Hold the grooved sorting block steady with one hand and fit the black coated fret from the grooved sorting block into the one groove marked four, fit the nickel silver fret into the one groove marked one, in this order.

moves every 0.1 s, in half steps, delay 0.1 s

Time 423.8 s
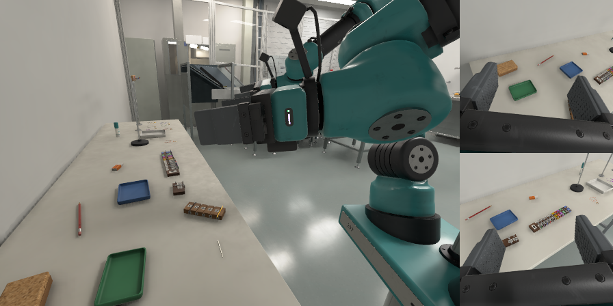C520 R510518438405522524520482596094 L497516321405519525525500597094

hold
R493516490498502492500 L501512510
R480538477494502481496 L502530527499500496495
R468556466489504472500 L503550543498500494500
R467566460487504466500 L505562555498500494497
R463570457487504464500 L507570561498500494500
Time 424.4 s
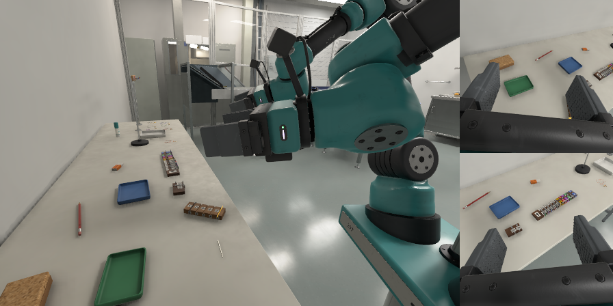C520 R505527432411538525520484597090 L497524328405521525525500597086

R465570456487504466495 L507568563498500494496
R465570454487504464500 L505570561500502492500
R465570456487504464500 L507570561500502492496
R467570456487504464500 L507568561498500492500
R467570456487504464495 L507570563498500492497
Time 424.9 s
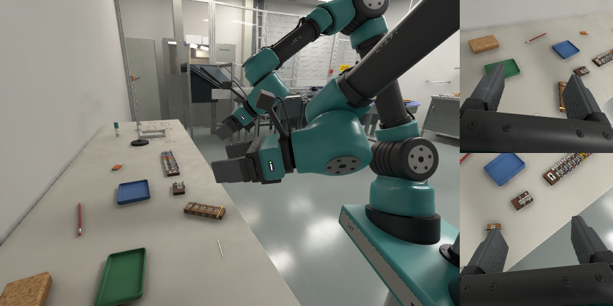C520 R495546420429567522520489597085 L499543345407528525526500597078

R467568456487504464500 L507570561498500494500
R467568456487504464500 L507570561498500494496
R467568454487504464500 L507570563498502492500
R467566454485504465495 L507570561498502492496
R469566455485504465500 L507570561500500492500
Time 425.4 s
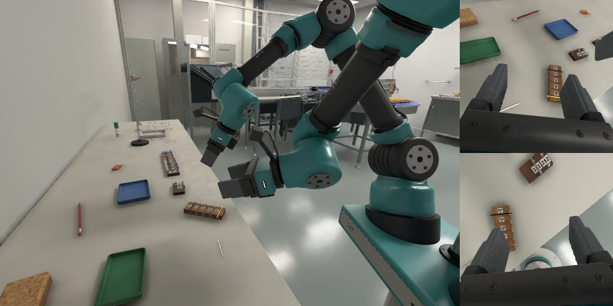C520 R486564407457589515521494597076 L501563362409534524526500597067

R469566455487504464497 L507570561500500492497
R469564453487504466500 L506566559498500494500
R467566454487504466500 L506568559498500494500
R472560458488504468500 L508558552498502494500
R476550464490504474500 L504544541498502494500
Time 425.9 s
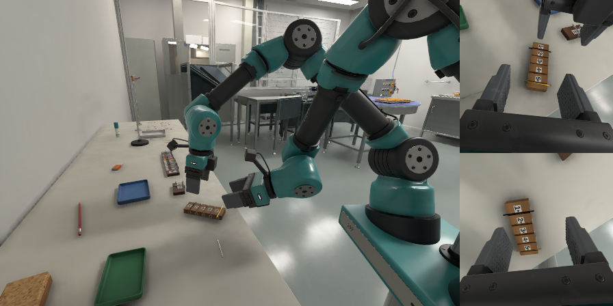C520 R477583395489599504524498597072 L503582379411540523526500597064

R484532476493504483500 L503526524
R493512492 L502510508
hold
R500500500
R500500500500500500496 L500500500500500500495
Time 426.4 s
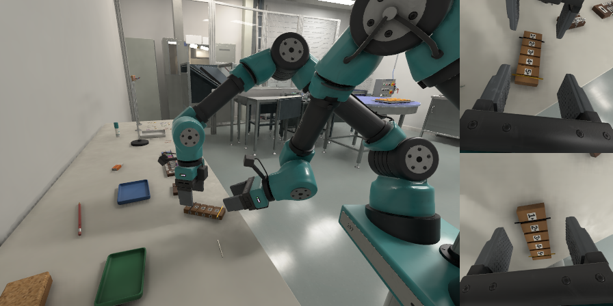C520 R474588391500600500526500596072 L503586383412542524526500597064

R494506500 L493510498
R485518498501502502500 L486526496500500500493
R482524497499502504500 L481534493500502500500
R487524498 L479532494500502500496
R493524498 L480528496
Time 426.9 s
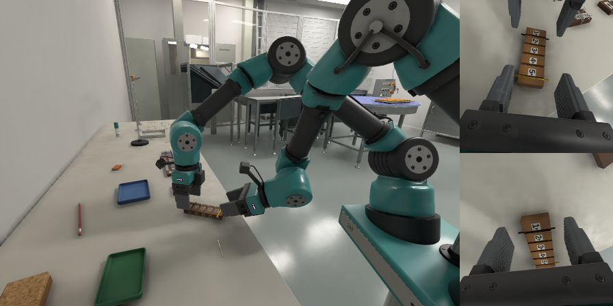C520 R471592390498600500527501596068 L500592382413542524527500596052

R497522499500502500497 L484520501
R500516500 L488512502
R500510500 L492506502
hold
hold
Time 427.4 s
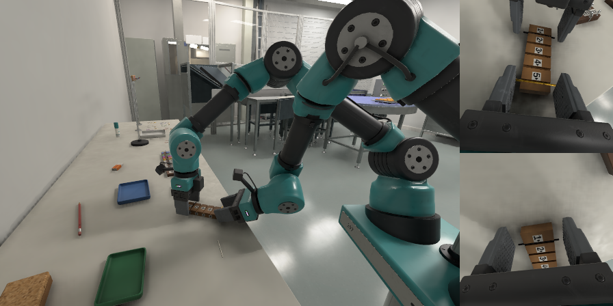C520 R470596390498600500528501596065 L496596382413542524527500596051

L500500500500500500478
hold
hold
hold
hold
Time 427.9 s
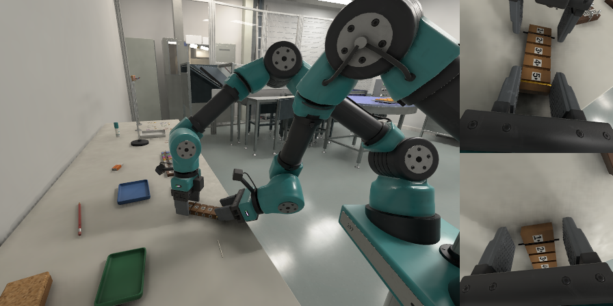C520 R470596390498600500528501596065 L496596382413542524527500596039

hold
R500500500500500500485
hold
hold
hold
hold
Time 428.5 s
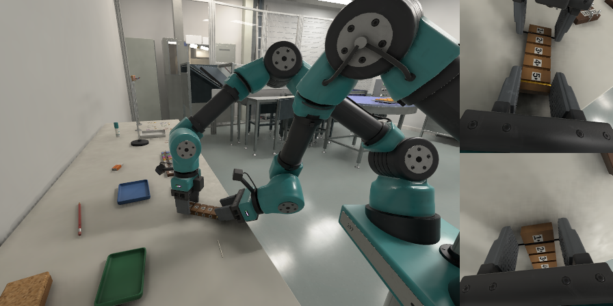C520 R470596390498600500528501596054 L496596382413542524527500596039

R500500500500500500495
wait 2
R500496500
R504490499
R519482494
R539478490
R552484486
R556496485
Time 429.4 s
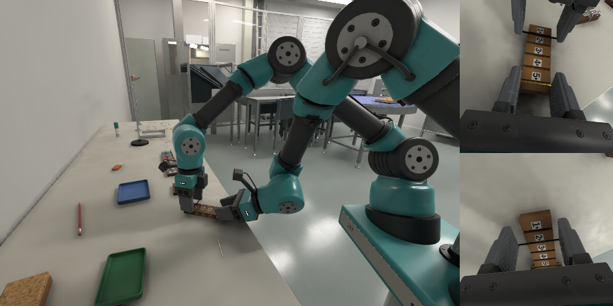C520 R475593389498600500528501596054 L496596382413542524527500596039

R550506486
R539510490
R520506496
hold
hold
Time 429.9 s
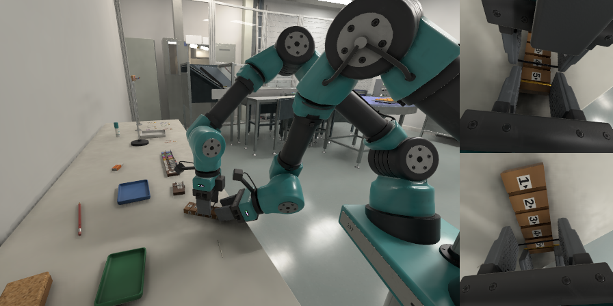C520 R486594386498600500528501596054 L496596382413542524527500596039

R500508500
R502514499502500499500
R500512500
R499506498
R498502501
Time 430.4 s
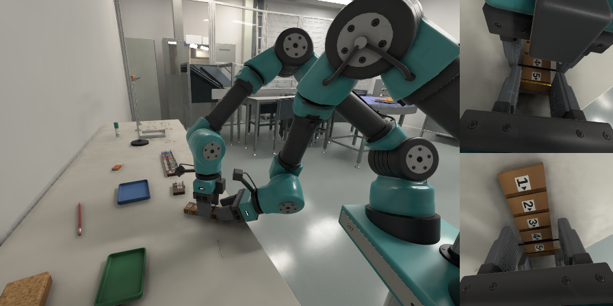C520 R486596386498600500528500596054 L496596382413542524527500596039

hold
R498502501
R500504500
R502504499
hold
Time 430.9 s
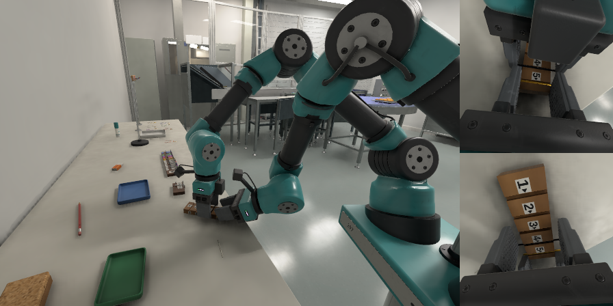C520 R486596386498600500528500596054 L496596382413542524527500596039

hold
R500502500500500500510
R500502500500500500509
hold
hold
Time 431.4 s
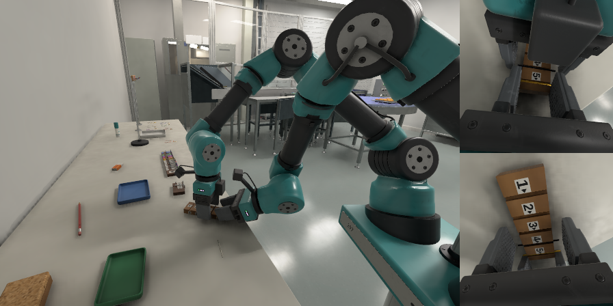C520 R486597386498600501528500596063 L496596382413542524527500596039

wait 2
R500492500
R496484501
R473482506
R448484514
R433490519
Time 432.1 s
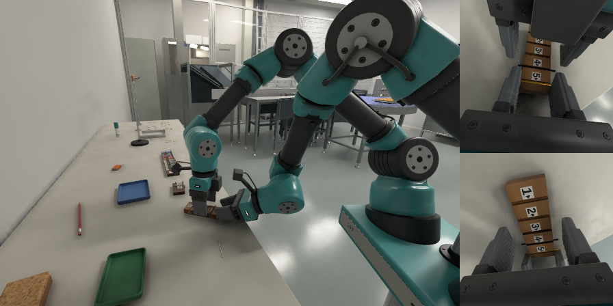C520 R482594387498600501528500596063 L496596382413542524527500596039

R431494515500498500500
R460482492500490500500
R492470463500480500500
R524474438500472500500
R546490427499470498500
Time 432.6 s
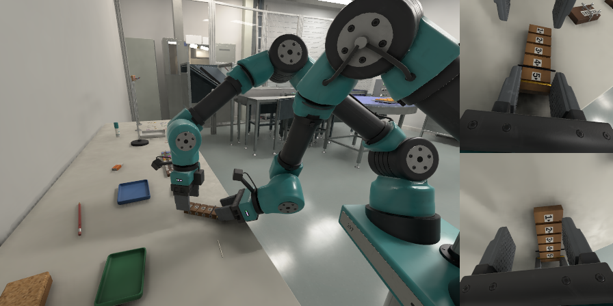C520 R472588383499600500517500598063 L496596382413542524527500596039

R555498422500468500500
R555504422500468500500
R550508426499472498500
R546510433499474498503
R540512441499476498500
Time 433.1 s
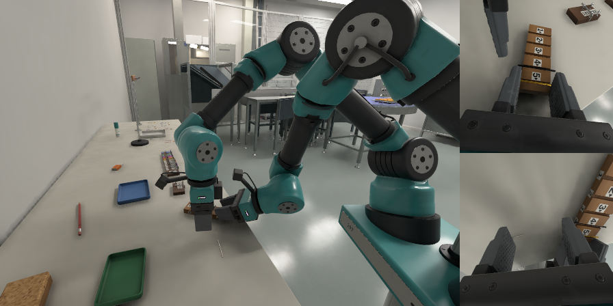C520 R486589362500600500489500599063 L496596382413542524527500596039

R533514450499480498500
R527518460500484500500
R522520470500488500500
R512512484
R503504495498498501500
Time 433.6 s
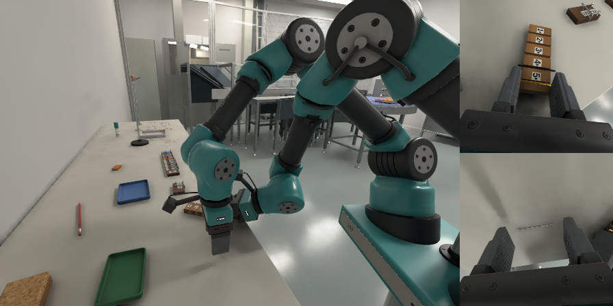C520 R494593351500600501473499596066 L496596382413542524527500596039

hold
hold
R497512499
R497522497
R499526496
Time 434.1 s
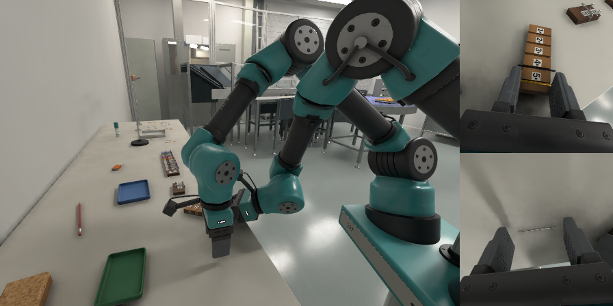C520 R494595350500600500472500596066 L496596382413542524527500596039

R499520498
R500516500
R500510500
R500506500
hold
hold
